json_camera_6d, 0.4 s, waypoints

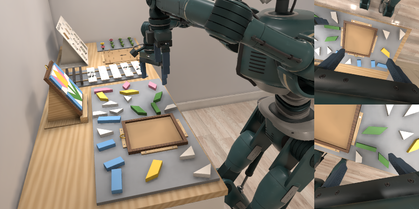R -13 -111 1234, 6 88 47, -72 -29 63, 110. L 16 -134 959, 5 88 47, 21 45 -87, 110. Base. Camera 645, -6 -88 -47
{"right": {"position": [-0.013, -0.111, 1.234], "rotation": [-0.690, 0.372, -0.621, -0.722, -0.285, 0.631], "gripper": 0.110}, "left": {"position": [0.016, -0.134, 0.959], "rotation": [0.975, -0.147, 0.164, 0.214, 0.449, -0.867], "gripper": 0.110}, "base": [0.000, 0.000, 0.000]}

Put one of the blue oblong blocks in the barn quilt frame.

{"right": {"position": [-0.019, -0.105, 1.228], "rotation": [-0.696, 0.370, -0.615, -0.716, -0.288, 0.636], "gripper": 0.110}, "left": {"position": [0.015, -0.123, 0.959], "rotation": [0.967, -0.163, 0.194, 0.248, 0.444, -0.861], "gripper": 0.110}, "base": [0.000, 0.000, 0.000]}
